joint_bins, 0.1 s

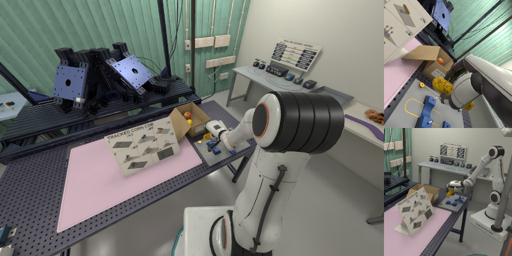R joints 9 14 136 -28 -37 18, 628 8 171, 40 -4 -92, 85 39 35, 42, tips 21 34 176, 33 97 177, 8 97 178, -14 61 79, -31 59 72. Torso joints 579. Base. Camera 23 154 848, 71 -2 -70, -3 -100 0

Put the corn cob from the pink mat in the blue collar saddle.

134 139 126 122 114 136 51 128 128 128 128 128 128 128 128 128 128 128 128 128 128 128 128 128 128 128
